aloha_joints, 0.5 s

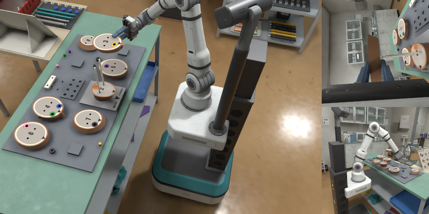R joints 36 15 124 83 91 -49, 503 -46 289, 49 87 -7, -4 -6 -100, 25. Torso joints 415. Base. Camera 4 1051 1293, 14 -59 -79, -96 -26 3
[0.623, 0.266, 2.165, 1.440, 1.590, -0.860, 0.23, 0.415, 0.000, 0.000, 0.000]

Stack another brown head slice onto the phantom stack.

[0.375, 0.182, 2.346, 1.708, 1.467, -0.957, 0.14, 0.415, 0.000, 0.000, 0.000]
